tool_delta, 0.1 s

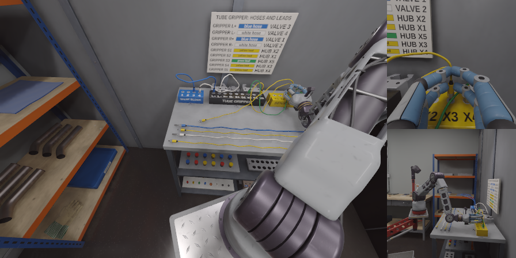R 575 397 685, 7 -5 100, 100 -6 -7, 0, tips 18 -5 146, 18 5 145, -18 9 145, -18 -13 145. Camera 500, 0 74 68, 100 0 0

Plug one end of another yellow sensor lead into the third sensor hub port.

R497500500500500500500t500529480i500462471m500460471r500539473
